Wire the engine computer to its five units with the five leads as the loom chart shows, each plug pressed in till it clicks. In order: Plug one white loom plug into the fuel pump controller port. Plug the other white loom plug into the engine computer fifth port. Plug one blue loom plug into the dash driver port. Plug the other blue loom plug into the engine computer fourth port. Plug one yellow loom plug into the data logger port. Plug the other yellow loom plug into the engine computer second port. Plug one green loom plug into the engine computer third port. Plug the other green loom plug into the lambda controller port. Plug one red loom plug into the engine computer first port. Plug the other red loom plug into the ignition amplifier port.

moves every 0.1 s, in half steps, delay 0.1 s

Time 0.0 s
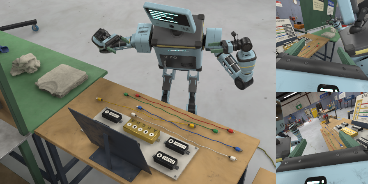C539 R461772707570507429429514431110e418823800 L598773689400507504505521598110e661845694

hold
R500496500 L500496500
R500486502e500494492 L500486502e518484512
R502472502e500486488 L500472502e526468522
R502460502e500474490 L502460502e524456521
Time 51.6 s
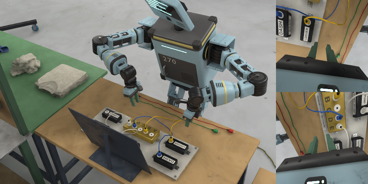C539 R479817620509599494442500419029e429752684 L554817570490599508557500582029e636756573

R475516591522500531500 L554518527480500467500
R476514589523500529500e499478504 L554516527480500467503e487488495
R478516589523500529503 L554516527478500467500
R478514589522500531500 L554514527478500469500
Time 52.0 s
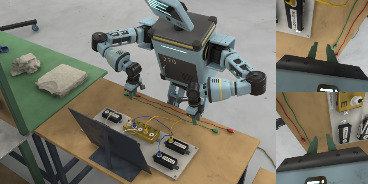C539 R474820639487599510442500419029e429748687 L565821576513599492557499582032e635754572

R476512589522500531500 L553514529480500469500
R476514589523500529500 L554516527480500467500
R478520587523500529500 L552522527480500467500
R479528583522500531500e511510478 L548530526480500467500e450512486
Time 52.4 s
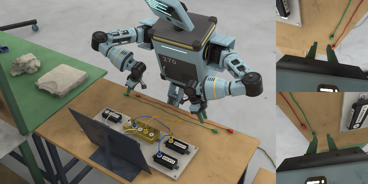C539 R469823659465590525441500419032e429746687 L577824582535591477556500583032e630754571

R478540577522500531500 L546538524478498467500e436508485
R480552569521500529500 L545546521478498467500e425518487
R484560558519500526500 L537556518481500472500e431536490
R487560546516500524500 L530558512485500474500
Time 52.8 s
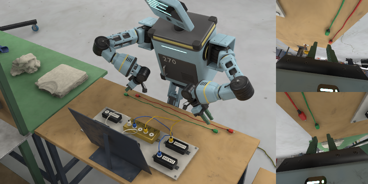C539 R465832675447576538442500419032e431752681 L587833587555575464556500583032e617757568

R492548531513500517500 L523548509488500481500
R494532519508500510500 L515534507492500488500
R498516510503500505500 L507518504
L502508500498500498500
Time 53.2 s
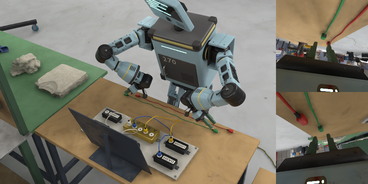C539 R463841681439566544442500419032e435762675 L591842588563565458556500583032e607766568

L500502500
hold
hold
R493512505502500500494 L507512495500504500494
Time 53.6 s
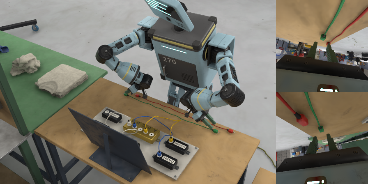C539 R463842681439566544442500419032e435762674 L591843588564564458556500583032e606767568

R486524507502500500491 L514524491500506500491
R486530509 L514530491500506500500
R488528508500498500500 L511528494500504500500
R491526506 L509528496
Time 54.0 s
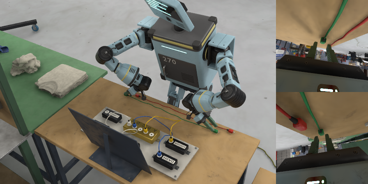C539 R461846682439565544442500419023e434765676 L593847587562564455559500581025e607769568

R493522503 L505524497
R498514502 L502514498
hold
hold
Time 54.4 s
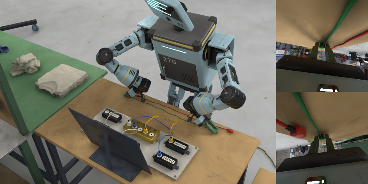C539 R460850683438565544442500418023e434768676 L594851586562564455559500581023e607772568

R500500500500500500477 L500500500500502500477
hold
L500500500500500500500
hold
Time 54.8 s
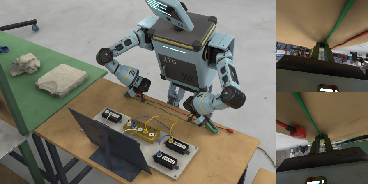C539 R460850683438565544442500418017e435768676 L595852586562564454560500580017e607772568

hold
hold
R499480496496502497500 L492480498502500502500
R498456489493502494500 L484458499505500507500
R494430480488504489500 L472432498508500512500
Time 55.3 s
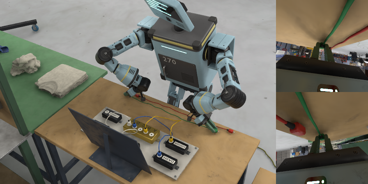C539 R459847682440567543442500419017e434767677 L593849586561566455559500580017e608771568

R491416476485504485500 L462416498511500515500
R486414467478506479500e466412579 L445412497516498522500e528428502
R481424461475508474500 L433418497517498526500
R478438459473508472500 L421430498521500529500
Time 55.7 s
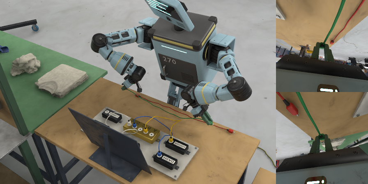C539 R457830676450580535439496421017e427751689 L584831585551577462559500581017e614758568

R478450459473506474500 L414444499522500531500
R476458458473506474500 L411456498522500531500
R476464456473508474500 L407466495522500533500
R474472456473508474500 L407472497522500533500
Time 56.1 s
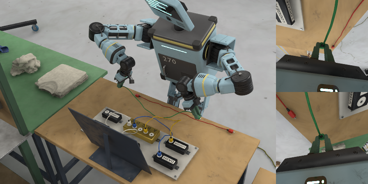C539 R452820667470593519433493426017e422743710 L565820585532592476559500581017e616749569

R474474456473508474500 L406474499524500533500e490492500
R474478456473508474500 L404476499524500533500
R474480456473506474500e499508553 L403478497522498533500
R475482454471506474500 L403480497522498533500
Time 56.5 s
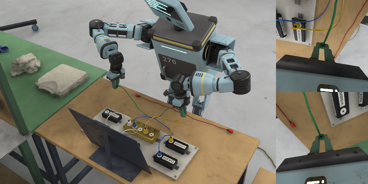C539 R447815658489599501428492431017e421745725 L545814585509599493559500581017e614748568

R473484454471508474500 L400482498522500533500
R473490454473508472500 L400488498522500533500
R473488452473508472500 L398490498524500533500
R471492451471508474500 L396492497524500533500
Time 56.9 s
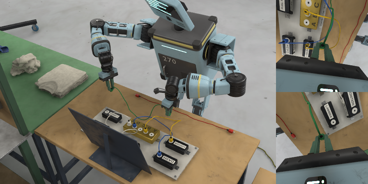C539 R441811648508598480423494437017e421748733 L523810585486598510558500581017e608751568

R471494451471508474500 L394496497522498533500
R471496451471506474500 L393500496522498533500
R472498449473506474500 L393502496522498533500
R473500452474508476500 L399504494520498531500e450540504
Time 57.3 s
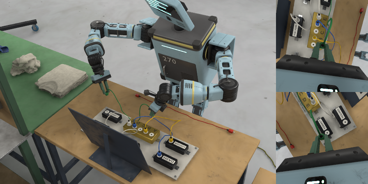C539 R435810637525588459419497442017e421752736 L501809585463589527558500581017e599759568

R476502458478506479500e497514493 L409504494519500528500e454536507
R482502470483504484500 L433504497514500521500
R486496479488504489500 L455500499509500514500
R494500491493502494500 L480504500
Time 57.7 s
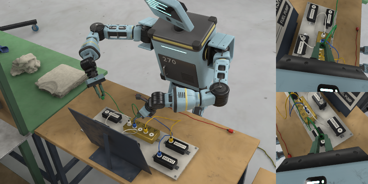C539 R430810629535577446416500446017e421755734 L483809584449577537558500581017e590766569

L494502501
R500500500
hold
hold
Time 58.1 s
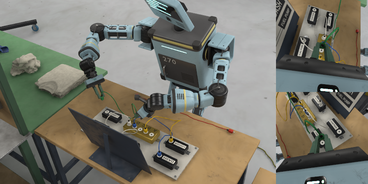C539 R429810628535575444416500446017e421756734 L482810584447576538558500581017e588768570

hold
hold
hold
hold
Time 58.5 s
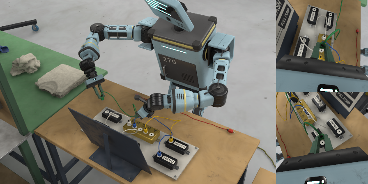C539 R429810628536575444416500446017e421756734 L482810584448576538558500581017e588768570

hold
R502518502 L502518500
R503538507 L502538502
R505560513500500498500 L504562503
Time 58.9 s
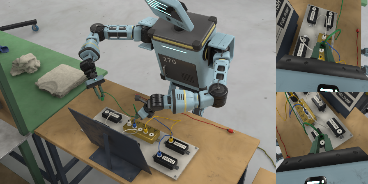C539 R429813629535575444416500446017e421757734 L482812584448576538558499581017e588768570

R505572515 L503574505500500502500
R510576512 L506576509
R513566507 L510566512
R512550502 L510550512
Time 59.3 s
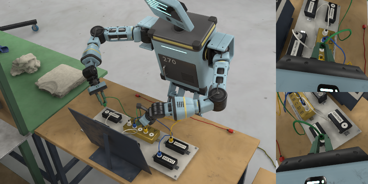C539 R431828631536575444416501446017e421762735 L483827586447576538558500581017e589776571

R508534500e500506492 L506534509
R504518501e499500494 L503518505
R500508500 L502508502
R500504500 L500506500
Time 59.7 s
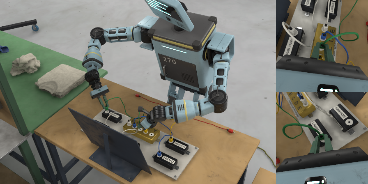C539 R433834632536575444416501446017e420764733 L484834587447576538558500581017e590780572

hold
hold
hold
hold
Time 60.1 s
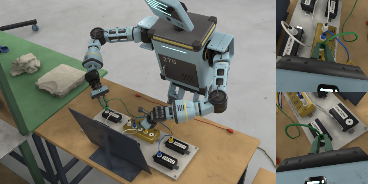C539 R433834631536575444416501446017e420764733 L484834587447576538558500581017e590781572

hold
R500500500
hold
hold
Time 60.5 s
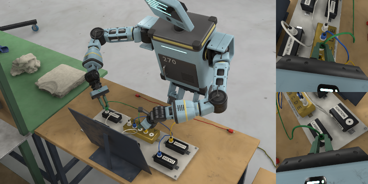C539 R433834631536575444416501446017e420764733 L484834587447576538558500581017e590781572

hold
R498504500 L500504502
R498506500 L499506504
R498508500 L500510502
R498510500 L500510500
R500512500 L500512500
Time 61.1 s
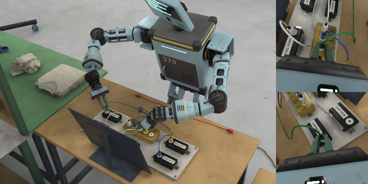C539 R432835631536575444416501446017e420764733 L484835588447576538558500581017e590781572

R500512500 L500512500
R500514500 L500516500
R500516500 L498518500
R500520500 L498522500
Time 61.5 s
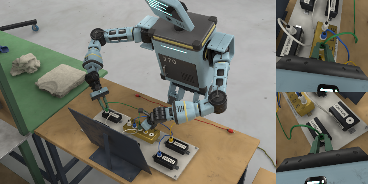C539 R432837631536574444416500446017e420765732 L484836588447576538558500581017e590782572

R500522500 L498524500
R500526500 L498526500
R500526500 L498528500
R500522500
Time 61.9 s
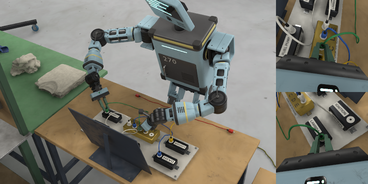C539 R432838631536574443416500446017e420766732 L484838588446575538558500581017e589783573

hold
hold
R500512500 L498514500
R500504500 L498506500
R500498500 L498500500
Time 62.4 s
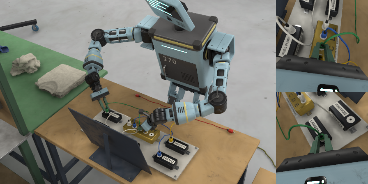C539 R432838631536574443416500446017e420766732 L484838588446575538558501581017e589783573

R500496500 L500498500
R500494500 L500496500
hold
hold
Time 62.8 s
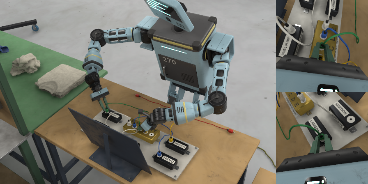C539 R432838631536575445416501446017e420766732 L484838588447576538558500581017e589783572

R500500500498500500510 L500500500500498500510
R500502500498500500509 L500502500500498502509
R502508502
hold
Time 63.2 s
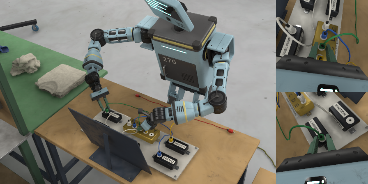C539 R432838631536575444416500446026e420766732 L484837588447576537558501582026e589782572

hold
R500502502
hold
hold
